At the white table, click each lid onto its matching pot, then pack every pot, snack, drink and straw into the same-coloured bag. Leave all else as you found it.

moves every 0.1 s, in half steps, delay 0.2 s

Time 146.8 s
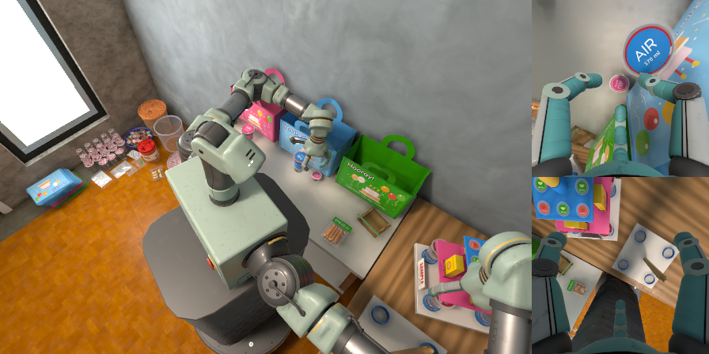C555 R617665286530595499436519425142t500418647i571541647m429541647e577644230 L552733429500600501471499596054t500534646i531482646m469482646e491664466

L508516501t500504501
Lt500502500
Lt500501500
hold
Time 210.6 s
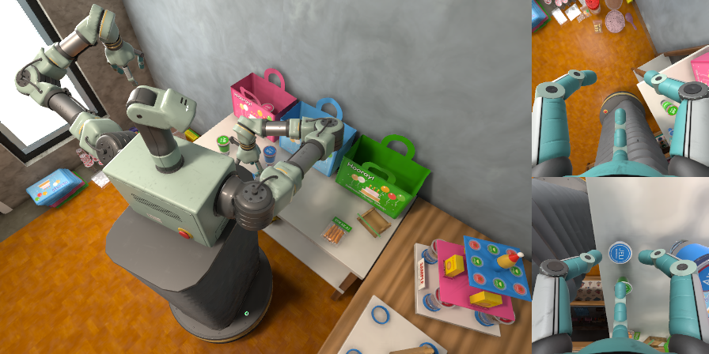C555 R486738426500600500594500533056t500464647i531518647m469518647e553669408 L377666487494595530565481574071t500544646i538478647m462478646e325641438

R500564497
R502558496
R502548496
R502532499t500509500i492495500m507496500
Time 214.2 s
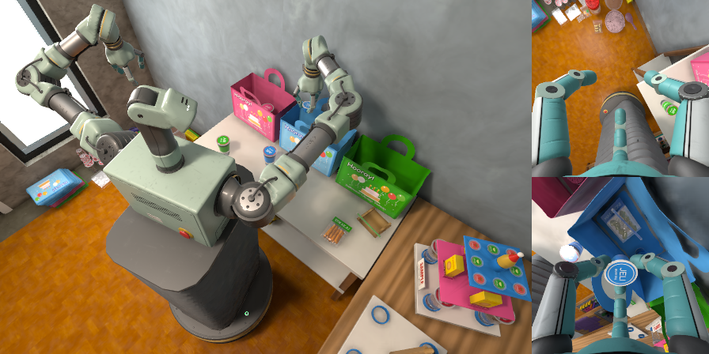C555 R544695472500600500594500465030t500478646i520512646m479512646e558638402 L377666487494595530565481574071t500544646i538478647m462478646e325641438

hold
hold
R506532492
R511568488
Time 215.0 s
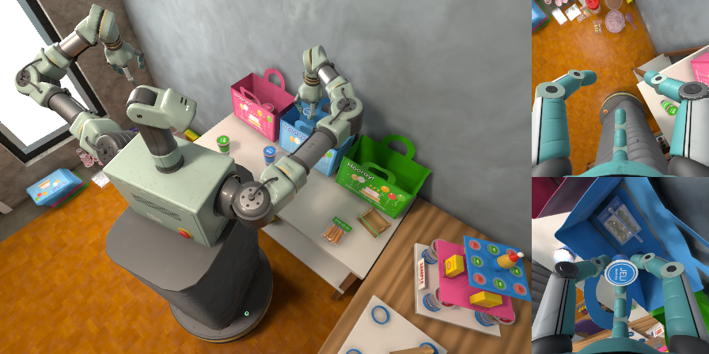C555 R546705471500600500594500465030t500478646i520512646m480512646e560644401 L376666487494595530565481574071t500544646i538478647m462478646e325641438

R500628494
R499608496
R500582497
R500558497t500502499i496498498m504499498
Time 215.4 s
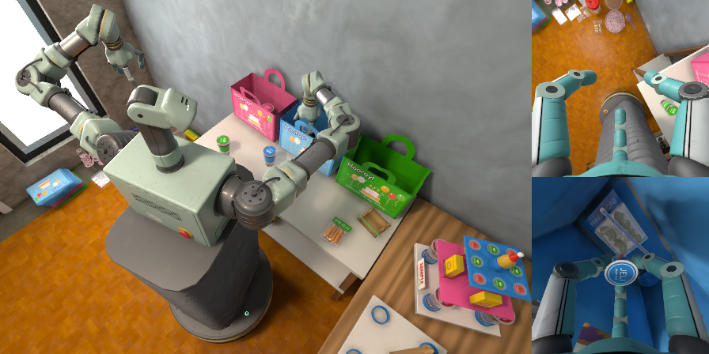C555 R546728470500600500594500465030t500478646i520512646m480512646e561660402 L377666487494595530565481574071t500544646i538478647m462478646e325641438

R502532496t500501500i499499500m501499500
R502514496t500499500i501500500m499500500
Rt500498500i502501500m498501500
Rt500496500i503502500m497502500
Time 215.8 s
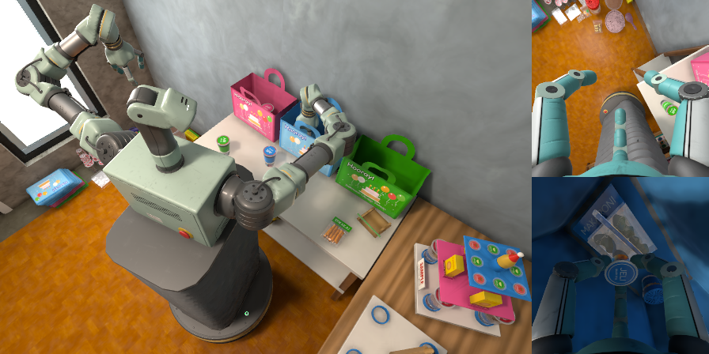C555 R546740470500600500594500465031t500478646i520512646m479513646e560667402 L377666487494595530565481574071t500544646i538478647m462478646e325641438

R500498497t500496500i504502500m496502500
Rt500491500i507504500m493504500
hold
Rm496502500
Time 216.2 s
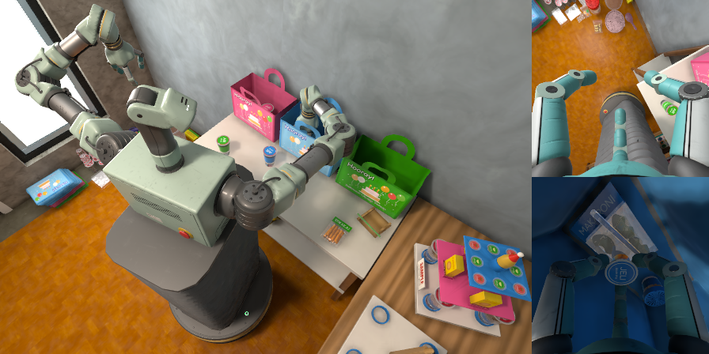C555 R546741470500600500594500465038t500474646i523514647m476514646e560668402 L377666487494595530565481574071t500544646i538478647m462478646e325641438

R500480497
R500446497
R502406499
R500372497
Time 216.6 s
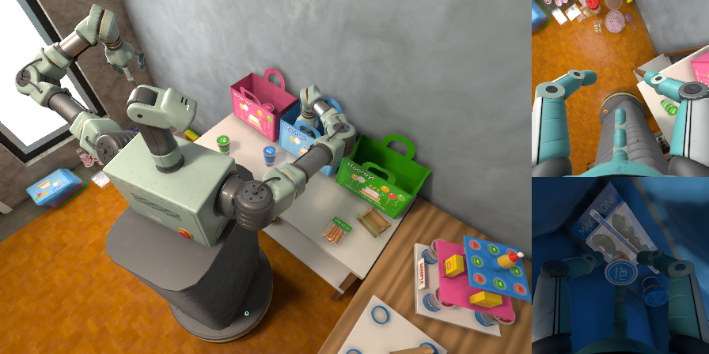C555 R546741470500600500594500465051t500467646i529517647m471517647e560667402 L377666487494595530565481574071t500544646i538478647m462478646e325641438

R500350497
R500340500
R497336503498496501500t500491500i508504500m493504500
R488338508498494501500t500488500i510506500m490506500
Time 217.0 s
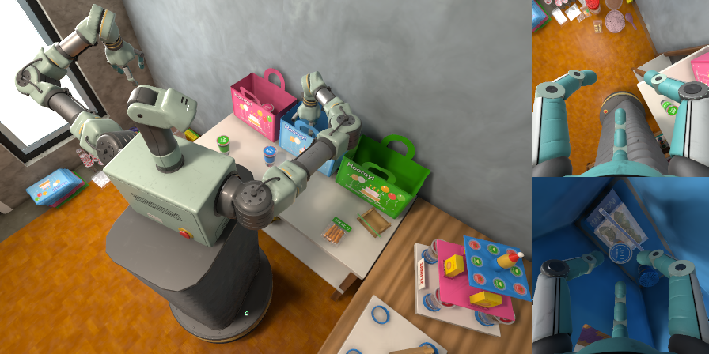C555 R546723470501600500594500465051t500466646i529517647m471517647e562656401 L377666487494595530565481574071t500544646i538478647m462478646e325641438

R466350501498492501500m491505500
R436372482
R409418457497498500500e486456499
R393478439499502498500
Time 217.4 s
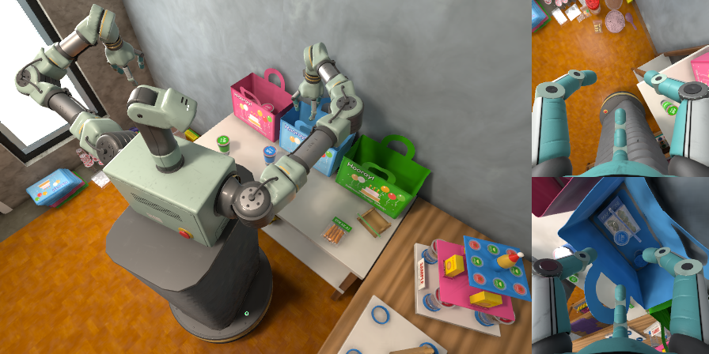C555 R545697472500600500595500468071t500456646i537522647m463522647e559639402 L377666487494595530565481574071t500544646i538478647m462478646e325641438

R391538431
R401584433500504500500
R412610439501504502500
R421624444500504503500
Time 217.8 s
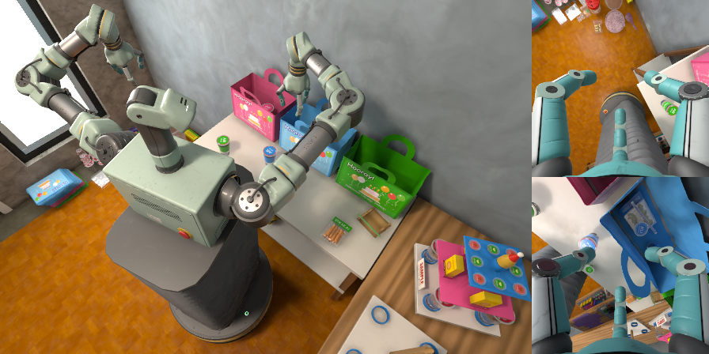C555 R528689464501600499595499468074t500455646i539523647m461523647e558635401 L376666486494595530565481574071t500544646i538478647m462478646e325641438

R431622449500504503500
R441612454
R452596460501502502500
R464576468
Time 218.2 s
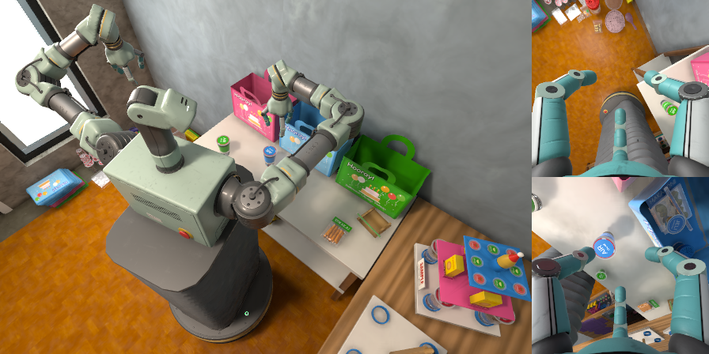C555 R513711454500600499594499466074t500455646i539523647m461523647e560651402 L377666487494595530565481574071t500544646i538478647m462478646e325641438

R476552476
R487528485500502500500
hold
hold
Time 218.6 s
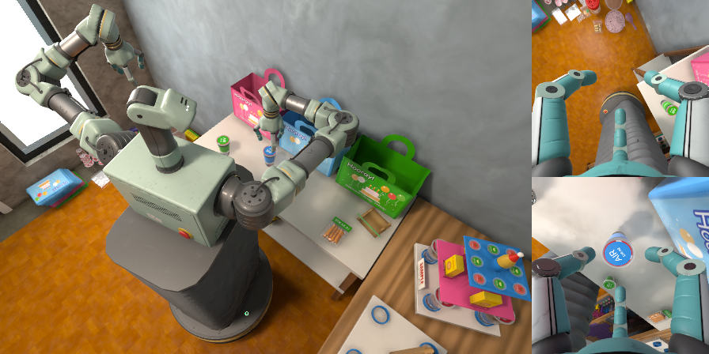C555 R507723450500600500594500465074t500455646i539523647m461523647e560658403 L377666487494595530565481574071t500544646i538478647m462478646e325641438

hold
R500520497
R502542496e497540500
R502560496e497548500
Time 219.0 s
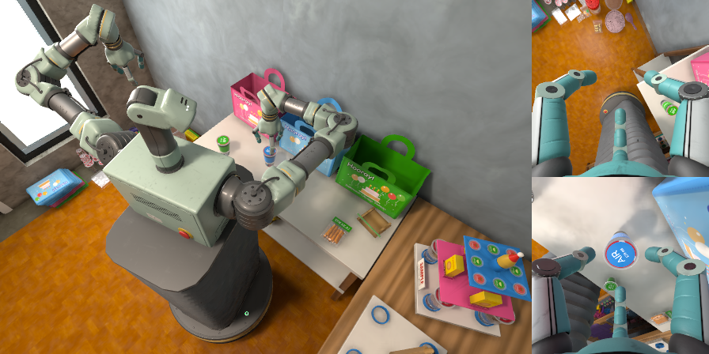C555 R507725449500600500593500464074t500455646i539523647m461523647e560659403 L377666487494595530565481574071t500544646i538478647m462478646e325641438

R503560497e496550498
R502552499e494540500
R502536499t500504500i496498500m504498500e496524501
R500522497t500512500i490494500m510494500e496516501
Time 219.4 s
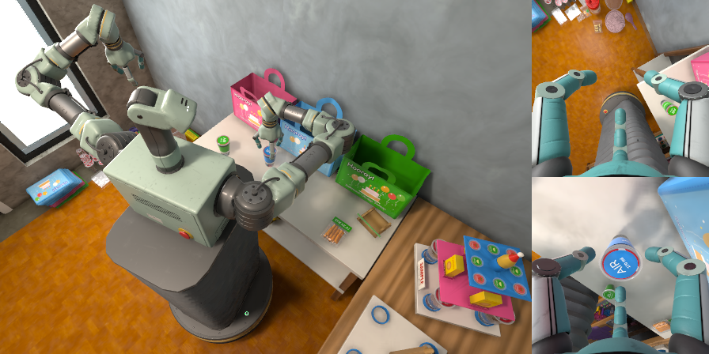C555 R507734449500600499593500464074t500455646i539523647m461523647e559666403 L377666487494595530565481574071t500544646i538478647m462478646e325641438

R500512497t500503500i496497500m504497500
Rt500502500i498499500m502499500
Rt500501500i499499500m501499500
Rt500506500i494496499m506497499
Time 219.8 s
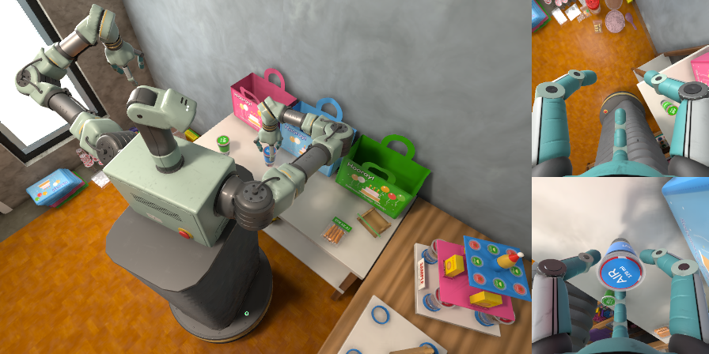C555 R507738449500600500593500464061t500461646i533519647m467519647e559669403 L376666487494595530565481574071t500544646i538478647m462478646e325641438

Rt500503500i497498500m503498500
Rt500502500i497498500m503498500
Rt500504499i494497498m506496498
R503480497t500505499i493496498m507496498
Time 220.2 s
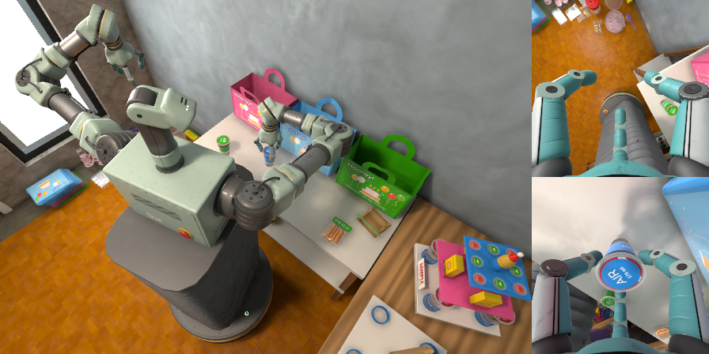C555 R507738449500600500593500464054t500465646i530517647m469518647e559669403 L377666487494595530565481574071t500544646i538478647m462478646e325641438

R505448496500498500500t500506499i492496498m508496498
R512406495500496500500
R523370493500494500500
R533350492501492502500
R543342491501490502500i493496498
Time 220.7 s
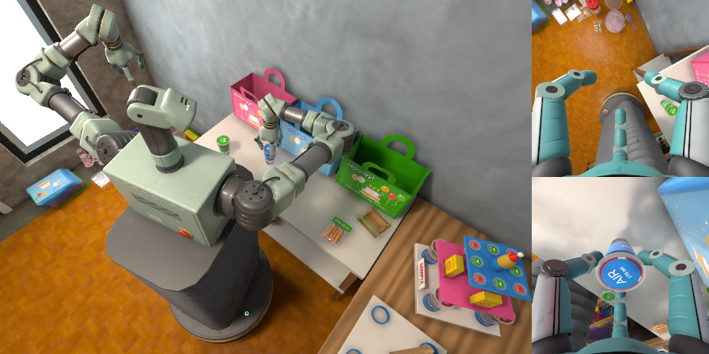C555 R507732449500600500594500465052t500466646i529517646m470517646e560665403 L377666487494595530565481574071t500544646i538478647m462478646e325641438

R549344489500488500500
R553344491500486500500t500504499i494496498m506496498
R556346491498486501500
R560346493498486501500
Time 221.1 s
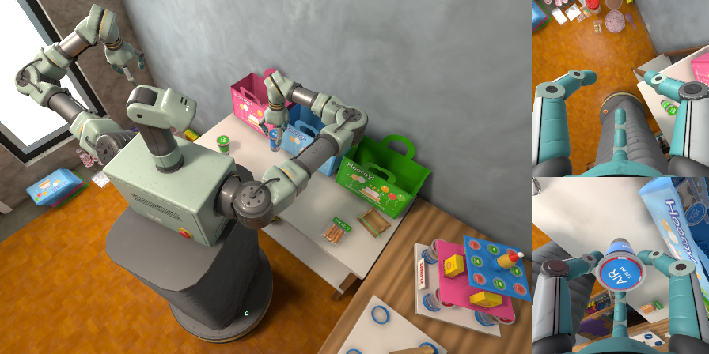C555 R515704448500600500596500471052t500466646i529517647m470517646e564643397 L377666487494595530565481574071t500544646i538478647m462478646e325641438

R568352499498484501500e500410460
R580360507500484500500
R596384522500482500500
R615416543502480499500
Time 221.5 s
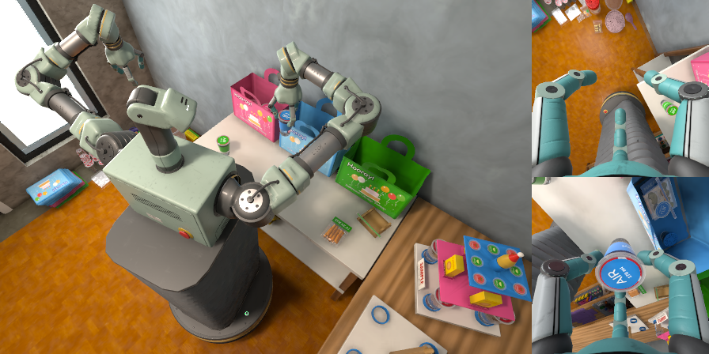C555 R523683447500600500598500478052t500466646i529517646m470517646e565631391 L377666487494595530565481574071t500544646i538478647m462478646e325641438

R625466555502480499500
R627514559502478499500
R612556548502480499500
R586582534500484497500
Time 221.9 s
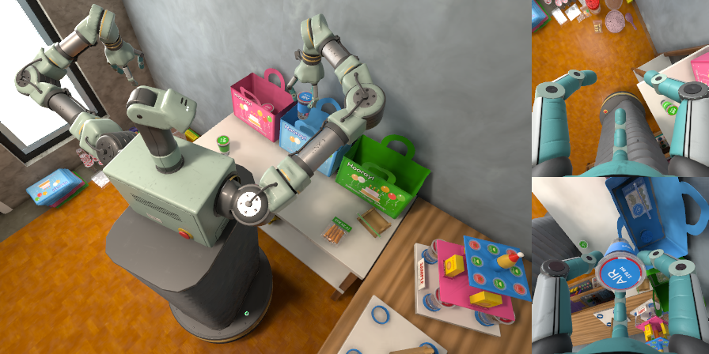C555 R543668454499600500599501490052t500466646i529517646m470517646e563622388 L376666487494595530565481574071t500544646i538478647m462478646e325641438

R556588518502490499500
R529580506502494499500
R513556499
R503530497
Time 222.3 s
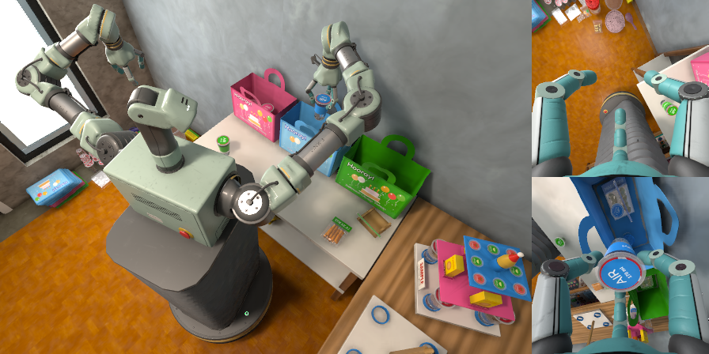C555 R556679460500600499600500498052t500466646i529517646m470517646e565628390 L377666487494595530565481574071t500544646i538478647m462478646e325641438

hold
hold
hold
hold
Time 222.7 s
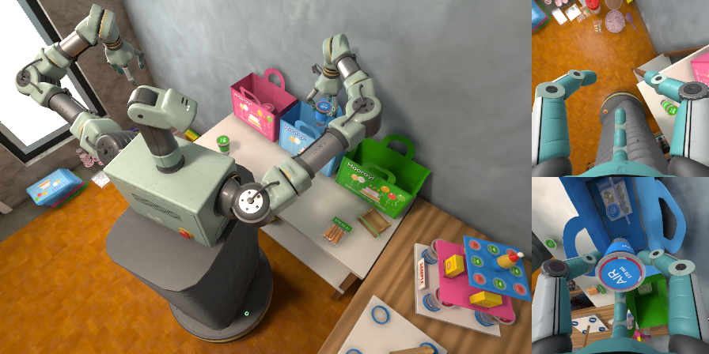C555 R558687460500600500600500500052t500466646i529517646m470517646e566632390 L377666487494595530565481574071t500544646i538478647m462478646e325641438

R502526496
R502558496
R500598497i493497498m507497498
R500620497
R500634497
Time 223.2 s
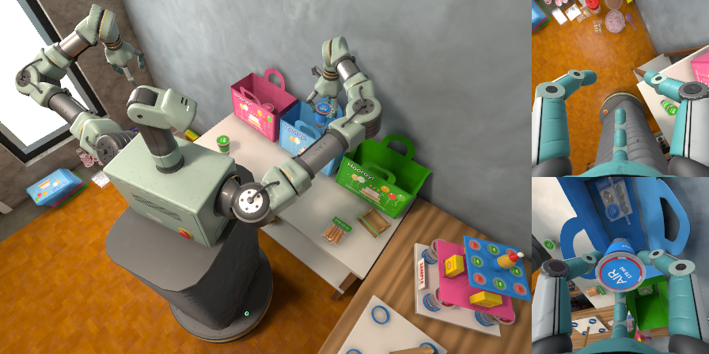C555 R558690460500600500600500499052t500466646i529517646m470517646e567634390 L376666487494595530565481574071t500544646i538478647m462478646e325641438

R499638496
R499634496e503592513
R499626496
R499608496
